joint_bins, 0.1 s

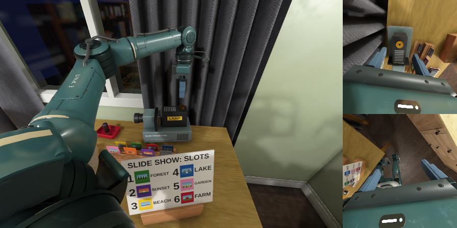R joints 159 49 -124 100 -46 105 -136, 353 -264 415, 0 0 -100, 0 -100 0, 110. L joints 116 49 -109 70 105 -97 -38, 535 375 260, 0 0 -100, -84 -55 0, 70. Torso joints 338. Base. Head 41 34. Camera 96 58 504, 62 54 -56, 66 -75 0

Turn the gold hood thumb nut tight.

128 128 128 128 128 128 128 255 128 128 128 129 128 128 129 162 128 128 128 128 128 128
